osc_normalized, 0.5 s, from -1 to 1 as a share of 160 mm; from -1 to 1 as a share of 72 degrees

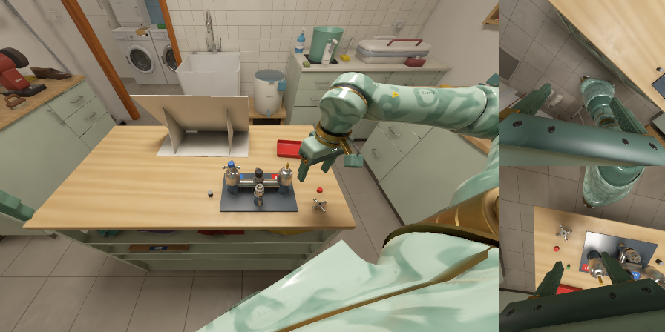R 313 -330 181, 1 0 -100, 6 100 0, 71. L 413 301 281, 0 0 -100, 0 -100 0, 110. Base. Head -27 48. Camera 131 -37 538, 59 -30 -75, -45 -89 0

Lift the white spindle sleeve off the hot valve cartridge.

[0.180, 0.050, 0.008, 0.000, 0.001, -0.133, 0.44, 0.000, 0.000, 0.000, 0.000, 0.000, 0.000, -1.00, 0.000, 0.000, 0.000, 0.000, 0.000]
